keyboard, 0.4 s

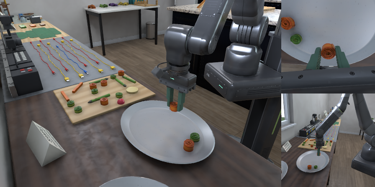R 108 371 583, 0 100 0, -69 -1 72, 32. Camera 461, -1 49 87, 100 2 0

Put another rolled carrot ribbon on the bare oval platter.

> d51 f38 s25 q4 x3
